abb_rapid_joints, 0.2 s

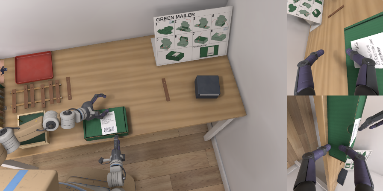R joints -3 25 -64 111 50 -34 5, 369 -141 41, 85 17 -50, 48 15 86, 20, tips 0 -20 146, 0 17 146. L joints 49 8 -69 76 -20 -37 106, 528 -53 106, 60 -53 -60, -79 -28 -55, 60, tips 0 38 146, 0 -38 147. Torso joints 555. Base. Camera 117 -313 1438, 34 5 -94, 15 -99 0
T_ROB_R: MoveAbsJ [-2.8,24.8,-64.3,110.8,50.4,-33.9,5.3], vmax, fine, tool0;
T_ROB_R: g_MoveTo 20.4;
T_ROB_R: Set_thumb [0.0,-20.0,146.4];
T_ROB_R: Set_index [0.0,17.1,145.7];
T_ROB_L: MoveAbsJ [48.6,8.5,-68.8,76.0,-19.8,-36.6,106.0], vmax, fine, tool0;
T_ROB_L: g_MoveTo 59.9;
T_ROB_L: Set_thumb [0.0,38.1,146.2];
T_ROB_L: Set_index [0.0,-38.5,146.7];
Set_torso [555.2];
Set_base [0.0,0.0,0.0];

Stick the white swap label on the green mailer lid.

T_ROB_R: MoveAbsJ [-2.9,24.8,-64.3,111.0,50.6,-33.8,5.1], vmax, fine, tool0;
T_ROB_R: g_MoveTo 22.4;
T_ROB_R: Set_thumb [0.0,-19.7,146.3];
T_ROB_R: Set_index [0.0,19.1,146.3];
T_ROB_L: MoveAbsJ [47.0,8.9,-70.4,79.8,-17.7,-40.2,105.2], vmax, fine, tool0;
T_ROB_L: g_MoveTo 75.8;
T_ROB_L: Set_thumb [0.0,53.7,146.1];
T_ROB_L: Set_index [0.0,-38.0,146.7];
Set_base [0.0,0.1,0.0];
